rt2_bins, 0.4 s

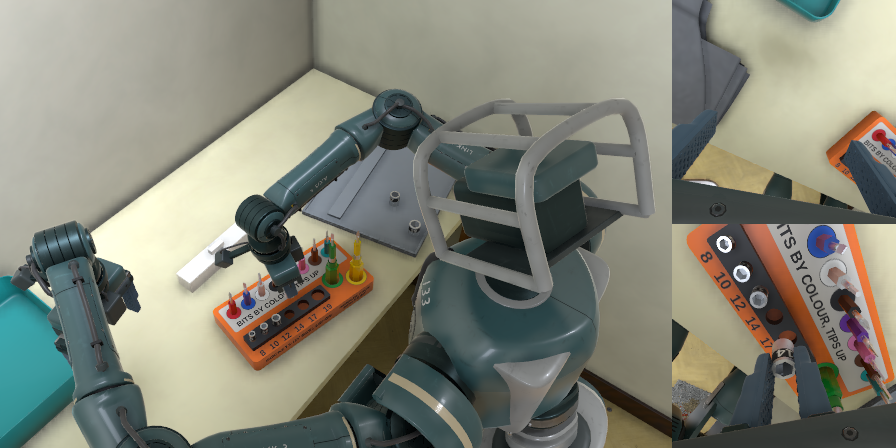R 394 56 129, -8 -15 -98, 88 -47 0, 18. L 490 352 251, 0 0 -100, 26 -97 0, 110. Base. Camera -66 532 1060, 39 -53 -76, -80 -60 1

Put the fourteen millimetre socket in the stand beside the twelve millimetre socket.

0 125 135 97 128 127 130 255 128 128 128 128 128 128 0 128 128 128
